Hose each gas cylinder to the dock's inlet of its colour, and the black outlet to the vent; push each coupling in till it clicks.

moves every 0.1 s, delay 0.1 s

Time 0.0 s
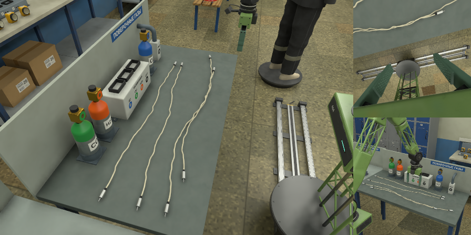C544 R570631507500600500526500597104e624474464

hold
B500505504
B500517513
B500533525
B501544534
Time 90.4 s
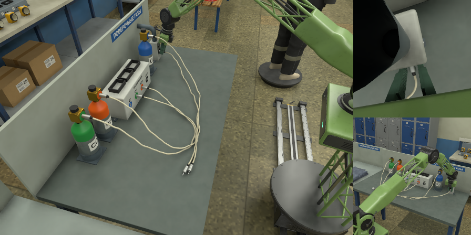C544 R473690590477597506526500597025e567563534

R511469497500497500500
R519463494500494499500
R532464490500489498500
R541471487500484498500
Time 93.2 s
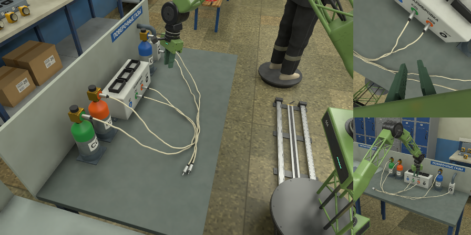C544 R486655489486599491441499581025e574518456

hold
hold
hold
hold
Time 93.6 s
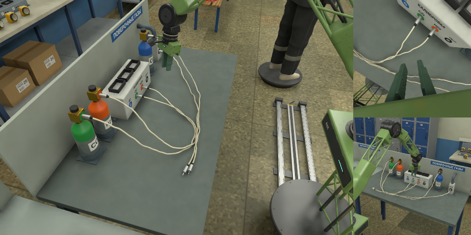C544 R485655488486598490441500581025e574518457

hold
R502503492500499500500
R505506482500497500500
R508509470500495500500
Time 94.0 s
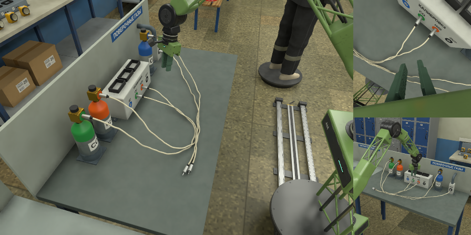C544 R486656486486598489440500580025e574518455

R510512460500494500500
R511514453500492500500
R513515450500492500500
R513516450500492500500
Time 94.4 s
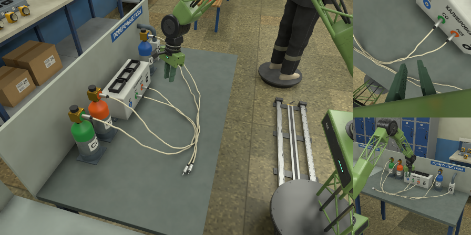C544 R490661468487598488432500573025e573515446

R513516450500492500500
R513516450500492499500
R513515450499491500500
R513515449499491500500
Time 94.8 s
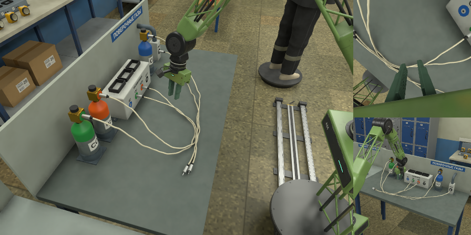C544 R496667449489599488425500566025e572514437

R514516450500492500500
R513516450500492500500
R513516450500492500500
R513516450500492499500
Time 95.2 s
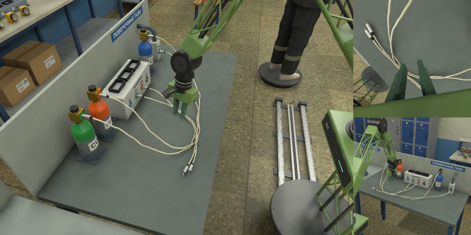C544 R502675425490598486416499554025e568514422

R513516450499492499500
R513517451499492500500
R513517451500492500500
R512516453500492500500
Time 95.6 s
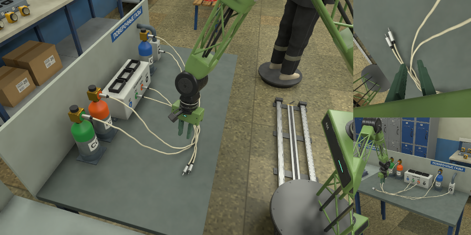C544 R508682403492599485410500544025e564517409

R510513458499493500500
R509509469499495500500
R506507479500496500500
R503504488
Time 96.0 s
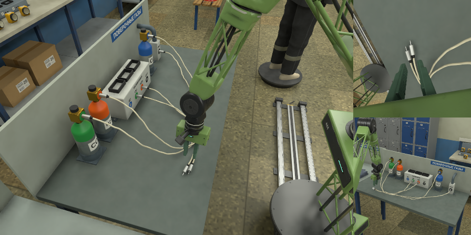C544 R512687388494598484407500536025e563519400

R501502493
R501501497
hold
hold
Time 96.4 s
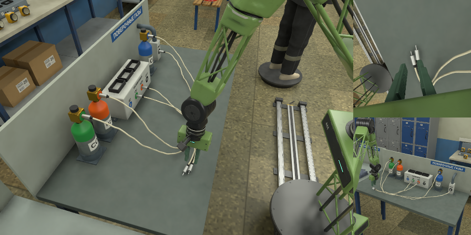C544 R513688384494599484406500534025e562519398

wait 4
R500500501
R500500502
hold
hold
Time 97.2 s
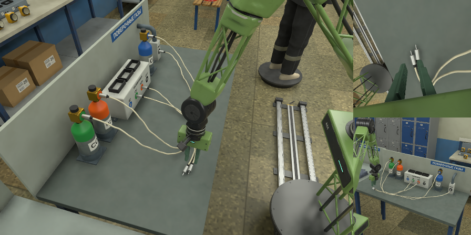C544 R513688385494599484406500534025e562520398

hold
R496504497
R491510493500499500500
R485517489
R482520488
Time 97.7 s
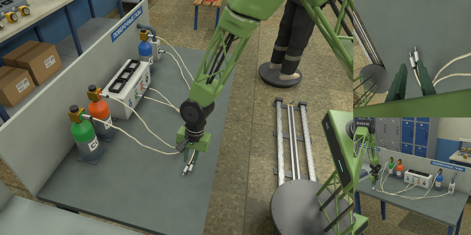C544 R511691383494599484406500534025e560522397

R487520491
R493517496
R498510499
R498503500
